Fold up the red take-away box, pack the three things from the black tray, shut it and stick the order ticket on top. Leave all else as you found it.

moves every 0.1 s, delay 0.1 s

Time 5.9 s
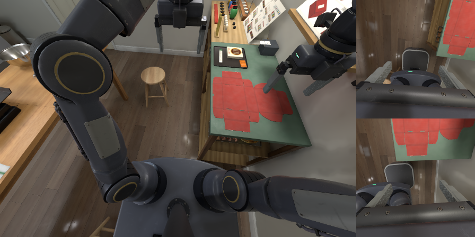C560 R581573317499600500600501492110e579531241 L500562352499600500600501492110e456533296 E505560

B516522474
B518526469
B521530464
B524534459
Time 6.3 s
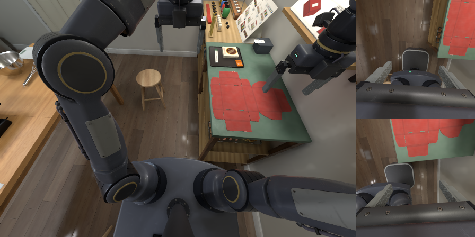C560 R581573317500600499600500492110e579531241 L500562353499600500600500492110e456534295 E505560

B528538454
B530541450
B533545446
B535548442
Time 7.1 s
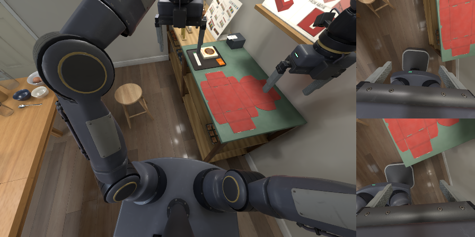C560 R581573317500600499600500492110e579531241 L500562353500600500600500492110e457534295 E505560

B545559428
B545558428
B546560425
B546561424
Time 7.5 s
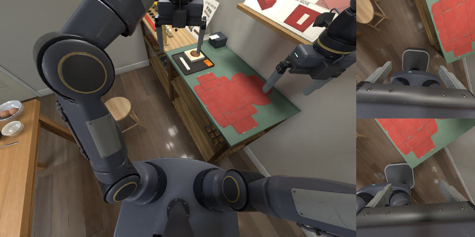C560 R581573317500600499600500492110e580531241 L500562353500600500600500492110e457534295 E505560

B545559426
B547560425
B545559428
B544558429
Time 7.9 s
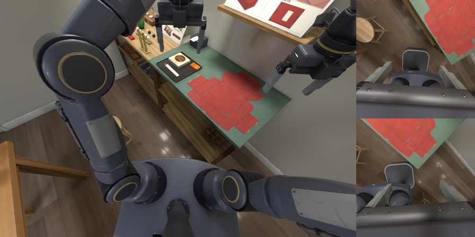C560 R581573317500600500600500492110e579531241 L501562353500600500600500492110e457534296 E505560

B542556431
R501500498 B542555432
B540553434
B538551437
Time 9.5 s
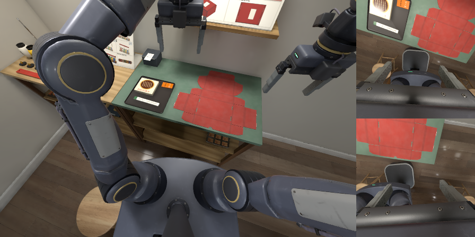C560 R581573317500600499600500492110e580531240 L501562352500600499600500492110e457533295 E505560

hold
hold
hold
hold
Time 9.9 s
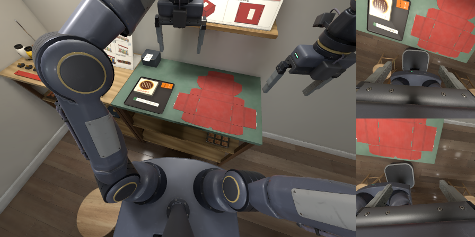C560 R581573317500600499600500492110e579531241 L500562352500600500600500492110e456533295 E505560

hold
hold
B501500500
B508500498
B517500495
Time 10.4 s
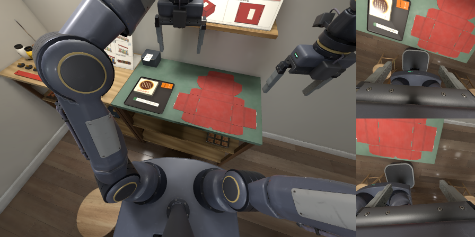C560 R581573317500600499600500492110e579531241 L500562353500600500600500492110e457533295 E505560

B522500493
B515500495
hold
hold
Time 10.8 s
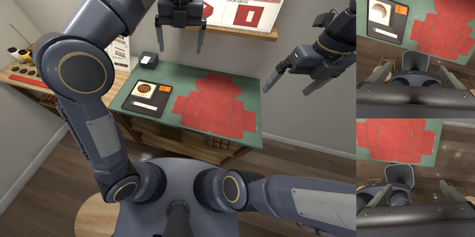C560 R581574317500600499600500492110e579531240 L500563352499600499600500492110e456533294 E505560

hold
hold
hold
hold
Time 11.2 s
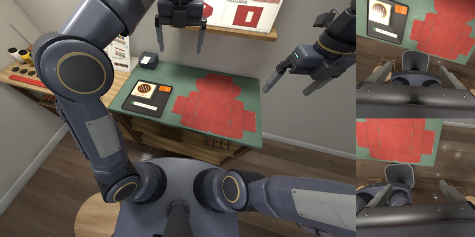C560 R581573317500600500600500492110e579531241 L500562352500600500600500492110e457533295 E505560

hold
R503518510500501500460 L504520507500501499460
R508537523500502501460 L508542517500502499460
R511546529500503501460 L510552523500503499460
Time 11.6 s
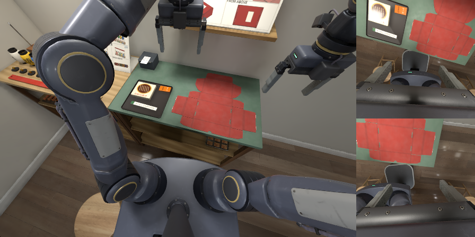C560 R581576319500600500600500491110e579531243 L501565354500600500600500491110e456534296 E505560

R510546528501503501500 L511552522500503499500
R510544527501503501460 L510550520500503498460
R510544527501503501460 L510550520500503498460
R510544527501503501471 L510550521501503498468
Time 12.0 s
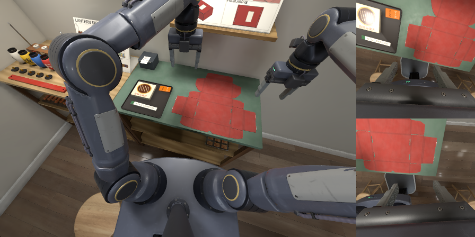C560 R586596331498600499599502487073e580531254 L506588363501600499599498487076e458537302 E505560

R510546528501503501500 L511551521501503498500
R510546528501503501500 L510551521500503498500
R510544527501503501500 L510550521500503498500
R510543527502503501500 L510550521500503499500
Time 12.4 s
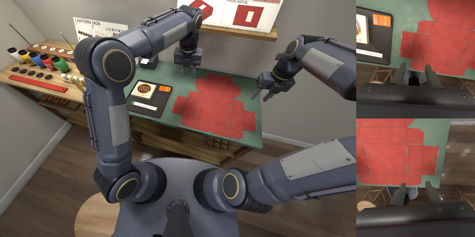C560 R591615343496600500598504483044e582534269 L510610372504600499598496482044e462543310 E505560

R510545527502504501500 L511550521500503499500
R510544528501503501500 L511549521501503498500
R510545528501503501500 L510551521501503498500
R509544528501503501500 L510551521500503498500
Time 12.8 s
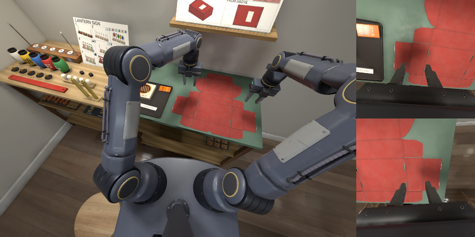C560 R595635355494600501597506478044e586541285 L515631382506600498597494478044e467554320 E505560

R510543527501503501500 L510549521500502498500
R510545528501503501500 L510550521500503498500
R509542525501503501500 L509546519501503499500
R505525515 L505529511
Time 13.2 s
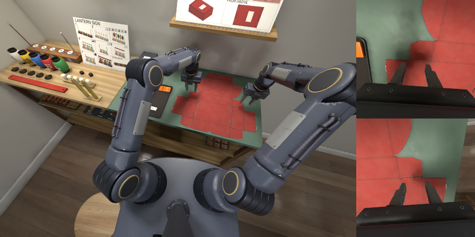C560 R600654367492600502596508474044e589554301 L520653391508600497596492474044e473570330 E505560

R501508505 L501510504
hold
L499499498500500499500
hold
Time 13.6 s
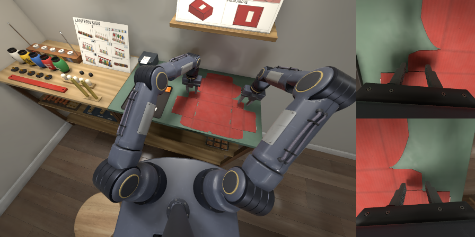C560 R601661371492600502596509473044e591559305 L521661394508600498596492472044e476577333 E505560

hold
hold
R499498498 L499498499
R498497498 L499497499
hold
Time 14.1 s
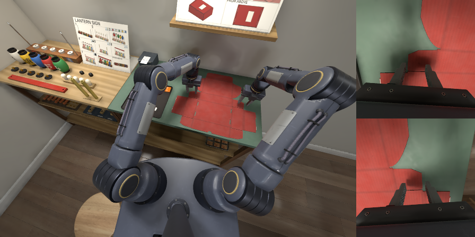C560 R601661371492600503596509473044e591559305 L521661394509600497596491473044e475576333 E505560

hold
hold
R499509500499500498500 L499509499501500502500
R499517501499500497500 L499517499501500504500
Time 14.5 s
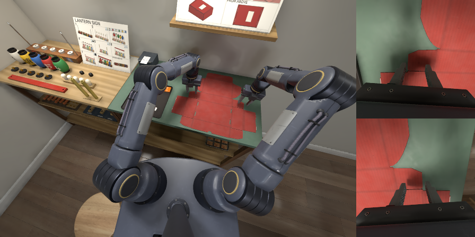C560 R601661371492600503596509473044e590559305 L521661394509600498596491472044e475576333 E505560

R499516501499500497500 L500516500
R499508500 L500509500
R495502500 L502503498
R492501500 L505500496
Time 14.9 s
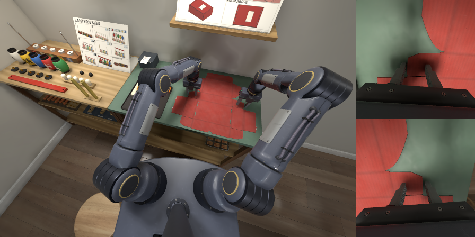C560 R601666371495600501596505472044e589561308 L522666394505600498596495472044e478580333 E505560

R492501500 L505500497
R494500500500500501500 L504499497
R495495500 L504495497
R494489500501500503500 L505489497500500497500
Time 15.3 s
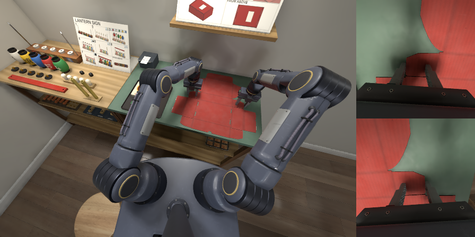C560 R600666372495600501596505472045e589561309 L523666394504600499596495473045e479580333 E505560

R492481501502500506500 L507481497499500494500
R489476502503500510500 L509475496497500490500
R484473504504500515500 L514472494495501484500
R480471505506500519500 L518471493494501480500
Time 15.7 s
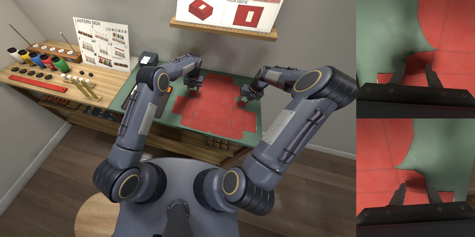C560 R599660372489599503595512472045e590559305 L524660394511599497596489473045e476577333 E505560

R474472507507500522500 L524472491494500478500
R470477507506499522500 L527478490494500478500
R466484508506499521500 L531484489494500479500
R466492509505500518500 L531492489494500482500
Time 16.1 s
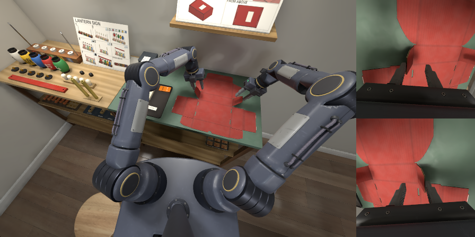C560 R591648375462592511588539474044e597558300 L532648392538592490588461475044e467574335 E505560

R467501508504500513500 L531500489496500488500
R470509507502500508500 L528509490498500493500
R475519506501500504500 L523519491499500496500
R481522505 L517524493
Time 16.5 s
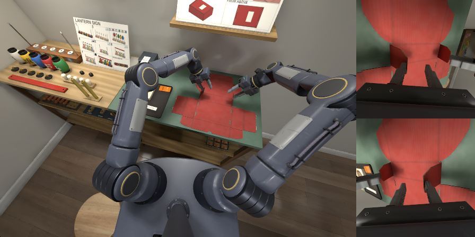C560 R578648378446583515579556476044e599561301 L545647388553583485580445477044e467578336 E505560

R488523501 L510523495
R494522500 L505522497
R497516500 L501516499
R499508499500500499500 L499508499500500501500
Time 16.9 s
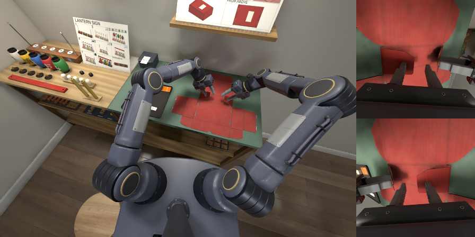C560 R572657380445582516579557477044e599566304 L550657386555582485579443477044e471583337 E505560

R501490499499500493500 L497490500502500506500
R505473498497500487500 L494473500504500512500
R513457495495500484500 L485457502505501516500
R521454489495500483500 L475454502505500517500
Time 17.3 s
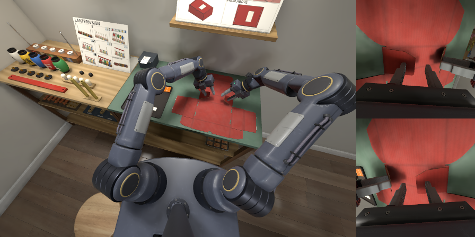C560 R573655379453587514583549476044e595562304 L549655386548587487584451476044e474580335 E505560

R518474474496500486500 L470474489504500514500
R510501459497500491500 L468501471502500509500
R506515451498500493500 L467515461502500507500
R506517447498500493500 L465517459502500507500
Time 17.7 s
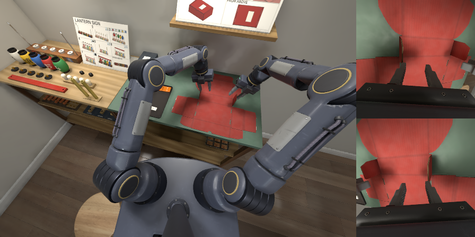C560 R580644369470595509591531473044e589550296 L538645381529595492591469474044e472566328 E505560

R506517445498500493500 L465517457502500507500
R506518445498500493500 L464518457502500507500
R506517447498500493500 L465517458501500507500
R506517447497500493500 L465518458501500507500
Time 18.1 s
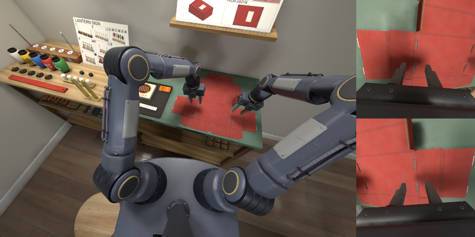C560 R583652347480598506594521472044e588542285 L524652364520598495594480473044e465552320 E505560

R506517446497499493500 L465518457502500507500
R506516448498499494500 L466517459502501507500
R504510465499500496500 L476511472
R501504485 L490504488500500502500
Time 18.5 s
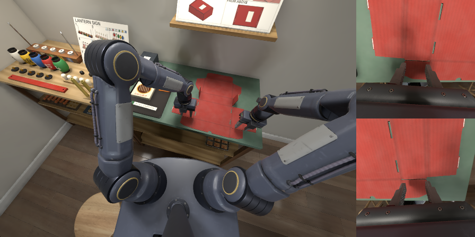C560 R586660325490599503596511473044e587538277 L509660347510599498596490472044e463545312 E505560

R499500498
hold
hold
L499499499
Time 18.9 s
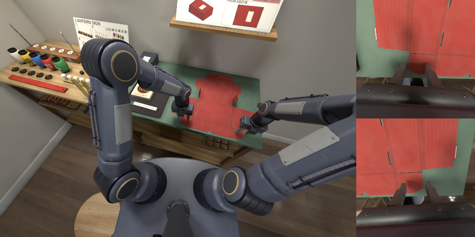C560 R587661321491600503596509472044e587538275 L507661344508600498596492472044e462544311 E505560

R499502499500500499500 L499503499
R499511499499500497500 L500511499500500502500
R498516499499500496500 L500516499501500503500
R499513499 L501513500
R498506499 L501507499
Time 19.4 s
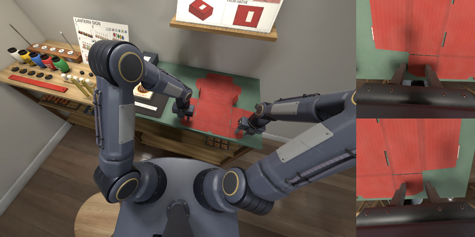C560 R586665321495600501596506472044e586539280 L507665344506600498596494472044e466546312 E505560

R494502500 L504502498
R492501501 L506501497
R493501501 L505501497
R495499500 L504499498
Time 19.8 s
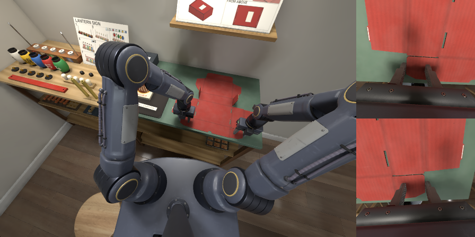C560 R585666322495600502596505472045e586540282 L508666344505600499596495472044e468546313 E505560

R494494500500500502500 L504494498499501498500
R493487501501500504500 L506487497499501496500
R492480502502500507500 L508479496499500493500
R488475502503500511500 L511474495497500489500
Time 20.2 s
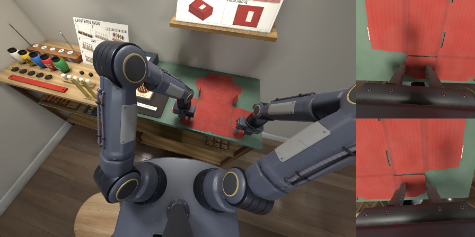C560 R585664321494600501596506472046e586538279 L508664344506600498596494472046e466546312 E505560

R484472503505500516500 L516471494495500483500
R479472505506500520500 L521472493494500479500
R473474506507500523500 L526473491493500477500
R469479507506500522500 L529480490494501478500
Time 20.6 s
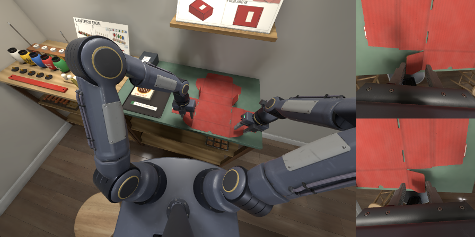C560 R581653323475597507593526472045e588536269 L513653343525597493593474473045e453543311 E505560

R466486508506500521500 L532487490494501479500
R466494508505500517500 L532495490495500483500
R467503508503500512500 L531503490496500489500
R470512507502500507500 L528512491498500493500
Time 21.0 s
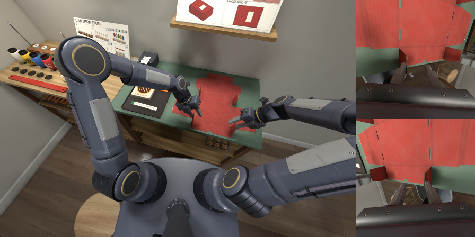C560 R569645327451586515582551476043e590537267 L525646339550585485582448476043e445546315 E505560

R477521506501500504500 L523521492
R484523503 L515523494
R490524501 L508524496
R495521501 L503521498
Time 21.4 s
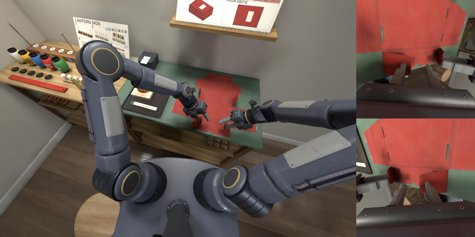C560 R559653329445582516579557476044e593541274 L535653336555582484579443477044e449552322 E505560

R498515500 L500515499
R500503499500500497500 L499504499501500502500
R502484498498500491500 L497485500503500508500
R507467497496500486500 L492467501504500514500
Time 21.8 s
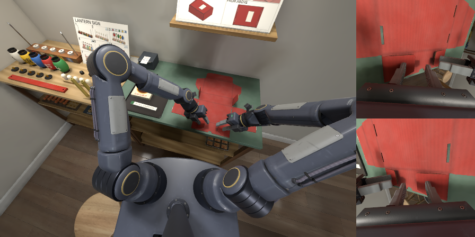C560 R558659329446583516579556476044e596544279 L536660335554583484579444477044e452556324 E505560

R516455494495500483500 L482454504505500517500e511462458
R527458497495500483500 L474458513505500516500
R538477511496500486500 L472476531504500513500
R545501522497500490540 L473500543503500511540
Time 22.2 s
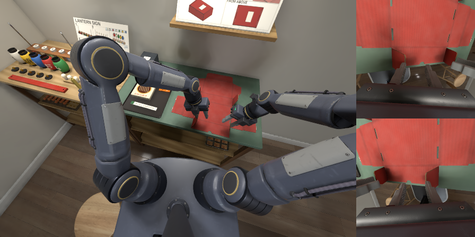C560 R565644328466593510590536474044e584534267 L529644339535593490589464474044e457542310 E505560

R548515524497500492540 L472515546502500509540
R547521519497500492540 L471521541503500508540
R546525515498500491540e513517530 L468525538503500509540
R544527512498500491540 L468527535503500509540
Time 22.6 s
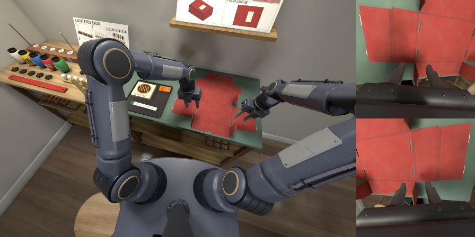C560 R585648337478597506593522472048e586538276 L518648357522597494594477473056e458546315 E505560

R546529512498500491538 L467530535503500509529
R537524511498500492500 L473525529503500507500
R521513505 L484513516
R505503501
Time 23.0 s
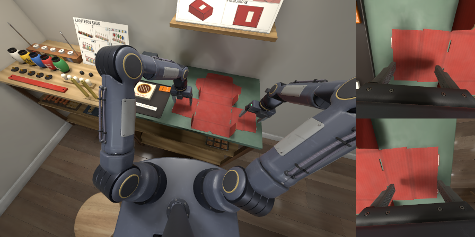C560 R603659342490600502595510472100e591546288 L505660371509600497596490472098e461554322 E505560

hold
hold
hold
hold
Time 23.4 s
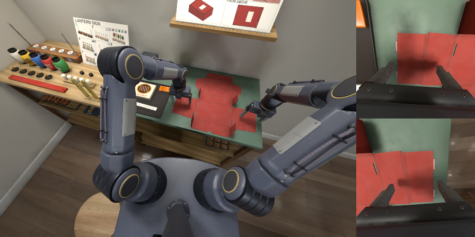C560 R604661343492600502595509472100e592546289 L504660372509600498596491472100e461555323 E505560

R498508500500500498500 L500509499500500502500
R498516500500500496500 L500518500501500504500
R499515500 L500516500
R499509499 L501509499
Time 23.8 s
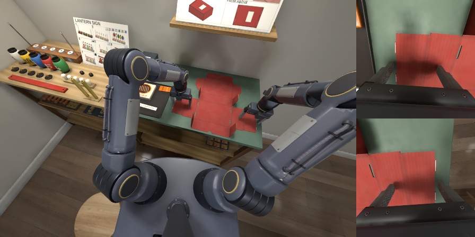C560 R604665343495600502596505472100e591548291 L504665372505600498596495472100e464557324 E505560

R496503500 L503503498
R492501501 L506501497
R491500501 L506500497
R493499501 L505499498
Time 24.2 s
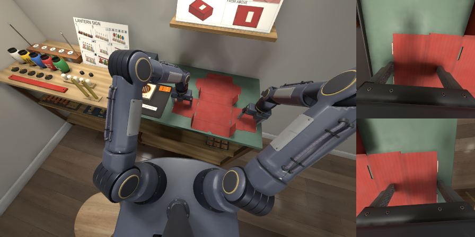C560 R603666344496600502596504472101e591548293 L505666372504600499596496472101e466558324 E505560

R493494501500499502500 L504495498499500498500
R493488501501499504500 L506488497499500496500
R491481501502500507500 L508480496499500493500
R488475502503500510500 L510474495498501490500
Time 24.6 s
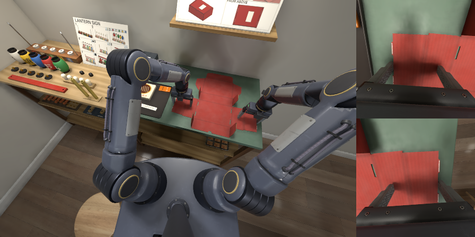C560 R603663343494600502596506472102e591547291 L505664372506600498596494473102e465557324 E505560

R484470503504500515500 L515469494495501484500
R480467505506500520500 L518466493494500479500
R475467506507499523500 L523467492493500477500
R472471507507499522500 L527472491493501478500
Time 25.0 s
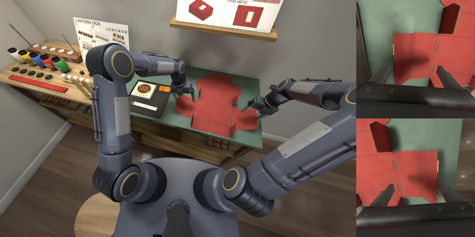C560 R598651345474596508592528473101e594545284 L510651371527596493592472473101e455553322 E505560

R469479508506500521500 L529479490494500479500
R468486508505500518500 L530486490495500481500
R468494508504500514500 L530494490496500486500
R470503507502500509500 L528502490497500491500
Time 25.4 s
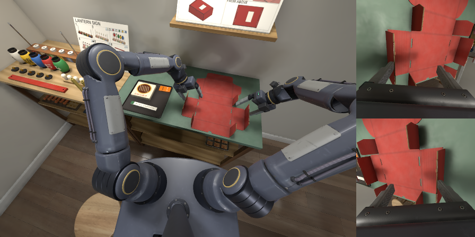C560 R587643349450585515582552476100e597545280 L522643367551585485582447476100e447555324 E505560

R477511505 L521511492
R486517503501500502500 L513517495
R491522501 L507522496
R497523500500500500500 L502523498500500500500
